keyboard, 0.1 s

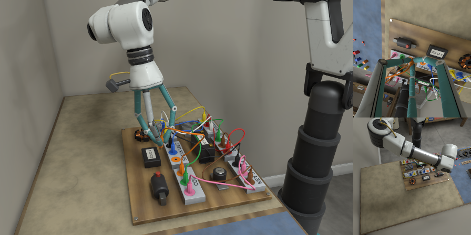R -42 355 583, 19 98 -9, 3 9 100, 6, tips 0 -8 199, 7 6 198, -9 6 199. Base. Camera 474, 0 44 90, 100 0 0

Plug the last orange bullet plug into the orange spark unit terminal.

> d8 f7 w12 k1 e3 l1 z10
